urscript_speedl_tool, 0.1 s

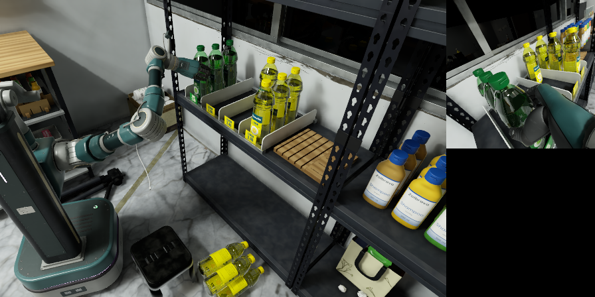R -99 532 1204, 34 57 75, 91 -1 -41, 61, tips 15 15 124, 20 91 127, 2 90 125, -13 87 122, -28 89 109. Base. Camera 1360, 1 64 77, 100 -1 0

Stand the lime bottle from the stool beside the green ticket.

speedl(in_tool([-0.020, -0.001, 0.010, 0.00, 0.00, 0.00]), a=5)
rq_move(132)
set_thumb([0.000, 0.000, 0.000])
set_index([0.000, 0.000, 0.000])
set_middle([0.000, 0.000, 0.000])
set_ring([0.000, 0.000, 0.000])
set_little([0.000, 0.000, 0.000])
set_base([0.000, 0.000, 0.00])
